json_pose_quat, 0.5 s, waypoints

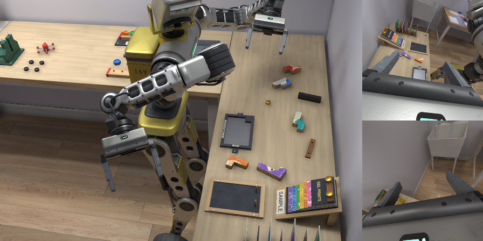R 83 -615 435, 45 -77 -46, -87 -50 -2, 110. L 353 72 381, -10 -88 -46, -99 7 8, 110. Base. Camera 380 -1206 1250, -20 69 -69, 98 21 -7
{"right": {"position": [0.083, -0.615, 0.435], "rotation": [0.254, 0.737, -0.433, 0.454], "gripper": 0.110}, "left": {"position": [0.353, 0.072, 0.381], "rotation": [0.401, 0.597, -0.611, 0.330], "gripper": 0.110}, "base": [0.000, 0.000, 0.000]}

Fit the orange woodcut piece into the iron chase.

{"left": {"position": [0.362, 0.010, 0.351], "rotation": [0.425, 0.594, -0.611, 0.305]}}
